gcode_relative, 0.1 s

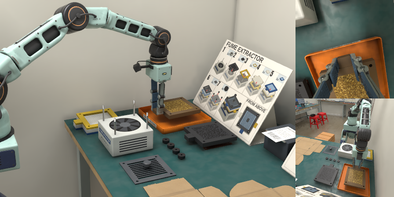R 664 182 63, 0 0 -100, -7 100 0, 31. Base. Camera -48 -1366 806, 37 85 -38, 92 -39 1

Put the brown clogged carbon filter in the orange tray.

G91 G1 X0.9 Y-0.5 Z-10.9 A0.0 B0.0 C0.0 S19.9
